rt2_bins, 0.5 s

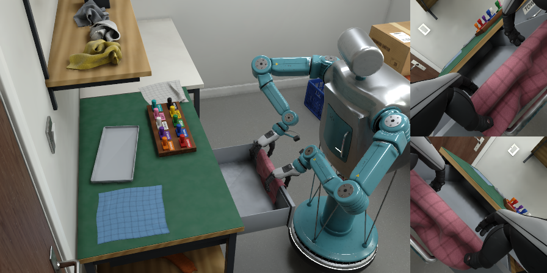R 439 -107 755, 14 1 -99, 99 8 14, 53, tips 15 13 124, 21 81 125, 5 81 125. L 440 77 733, 14 -1 -99, -99 9 -14, 53, tips 15 -13 125, 21 -81 125, 4 -81 125. Base. Camera 1032 1126 1901, -20 -77 -61, -97 25 1

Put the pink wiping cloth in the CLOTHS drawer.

0 124 129 131 129 137 126 112 128 128 128 128 128 128 128 128 128 124 128 137 128 137 130 112 128 128 128 128 128 128 128 128 128 128 128 128
